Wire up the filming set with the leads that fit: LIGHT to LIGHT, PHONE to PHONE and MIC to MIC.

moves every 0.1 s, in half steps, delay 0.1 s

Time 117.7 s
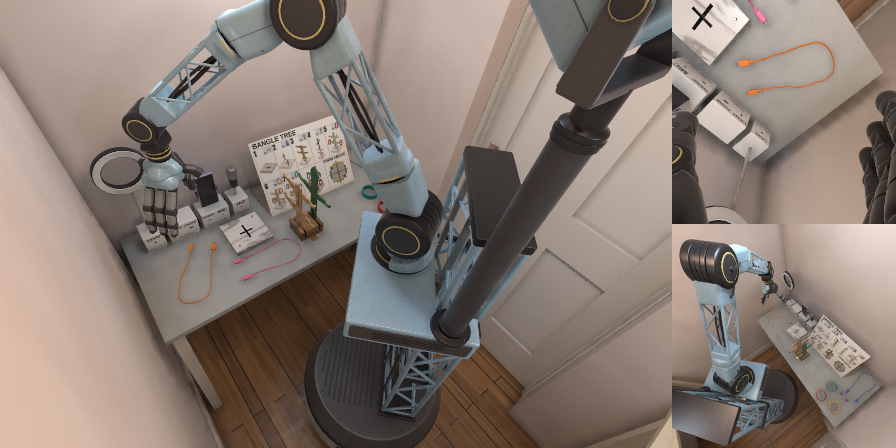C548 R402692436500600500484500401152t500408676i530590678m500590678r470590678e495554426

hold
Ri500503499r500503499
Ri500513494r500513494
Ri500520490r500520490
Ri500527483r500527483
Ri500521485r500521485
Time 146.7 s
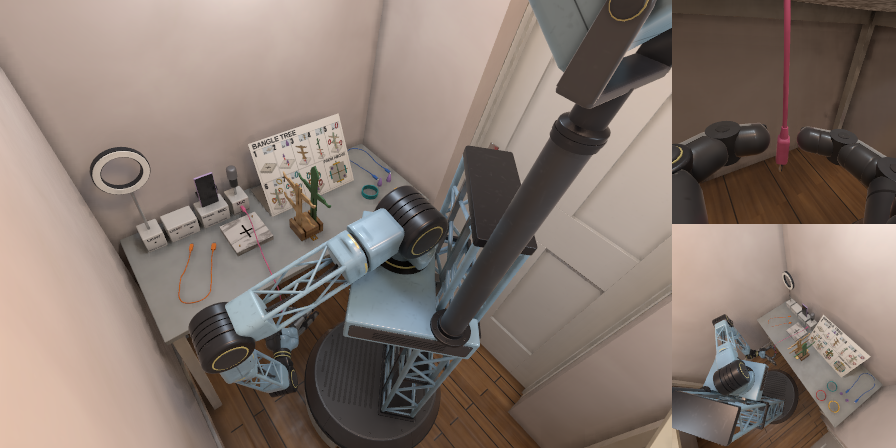C548 R474810420490511599599496510022t500476658i530624657m500521660r470625657e454689337

hold
R502500502t500504500m500496500
R504502504t500505500m500495500
Rm500495500
Rt500504500m500495500
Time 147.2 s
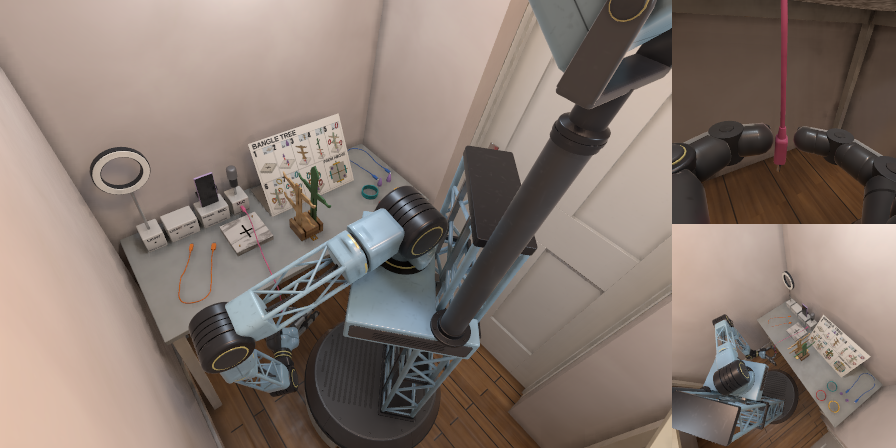C548 R474810421490512599599496510015t500479658i530624657m500518660r470625657e453690337

Rt500503500m500495500
Rt500503500m500495500
Rt500499500m500499500
Rt500504497i500498501m500492495r500497503
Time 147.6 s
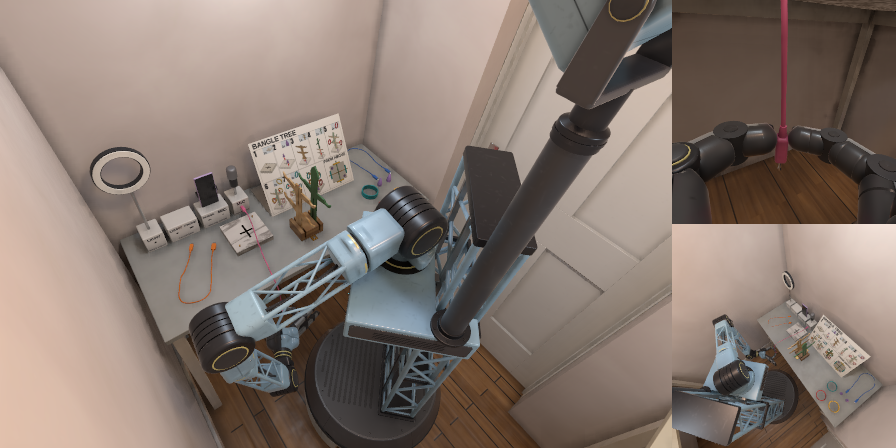C548 R474810421490512599599496510008t500482658i530624657m500513661r470625657e453690337

R500498500t500509494i500495504m500485490r500493506
R500488496t500512492i500493506m500480486r500493506
R501476492500502502500i500492506m500481488r500492506
R501456484498506506500t500512494i500492506m500481489r500492506
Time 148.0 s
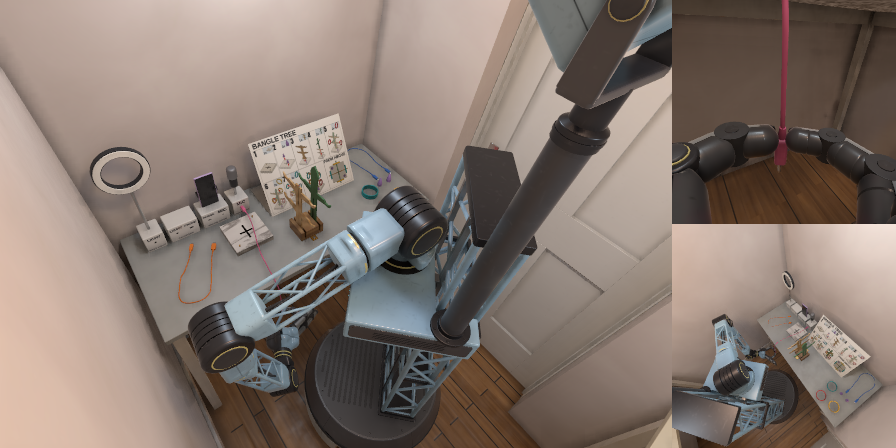C548 R474808420490512599599496510005t500483656i530619662m500511659r470619662e453689337

R501436478495512512500i500492506r500492506
R498420474491522519500i500492505r500492505
R496414474490530525500i500492505r500492505
R493414478488534529500i500492505r500492505
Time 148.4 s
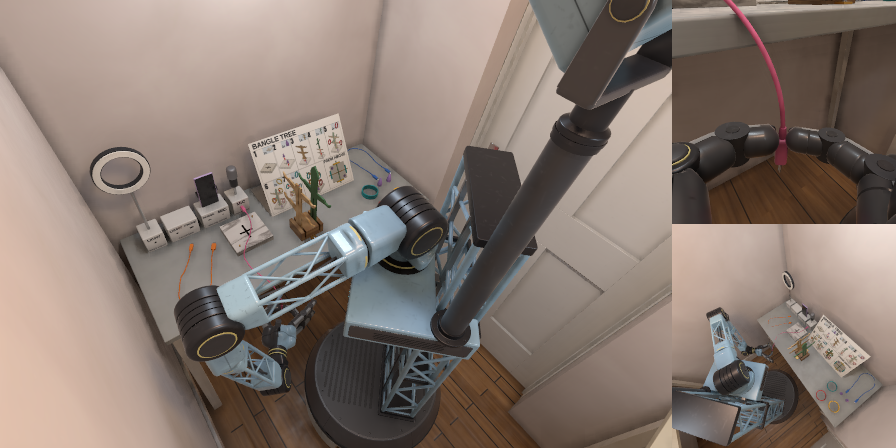C548 R474794415500516599600508498005t500484656i530608669m500512659r470608669e450672337

R493418482488536531500i500492505m500480488r500492505e472370554
R491420487488538533500
R486422495488538531500
R484428499488536531500
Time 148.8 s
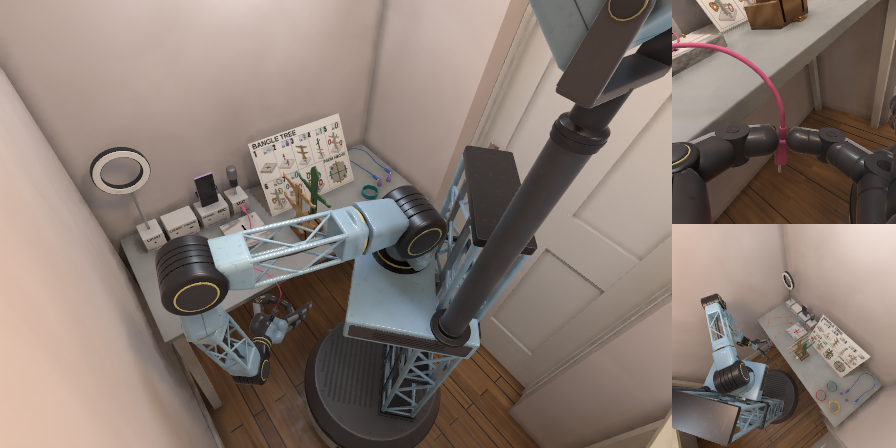C548 R473776411520529594591530471005t500484656i530600675m500512659r470600674e445645347

R482432503490534529500
R479436509490532527500
R477442515488532527500
R475446522490530527500
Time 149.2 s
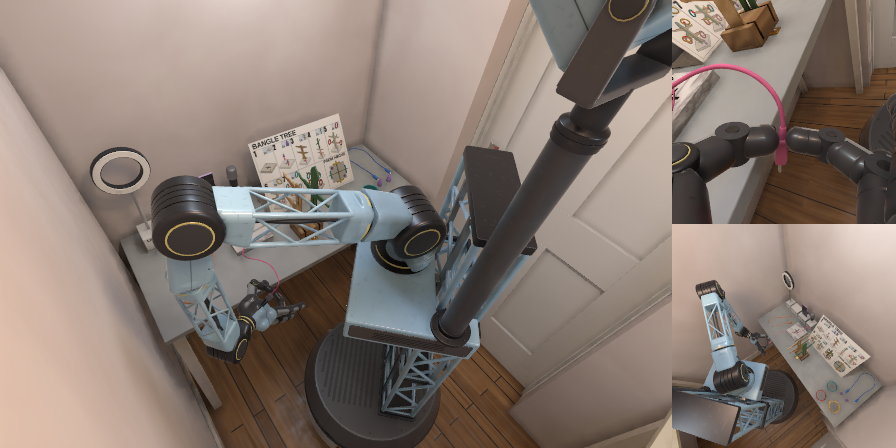C548 R469762412534542584573544448005t500484656i530599675m500512659r470600675e446619360

R472452526490530525500
R470458530490530525500
R466462536488528525500
R465466542488528525500
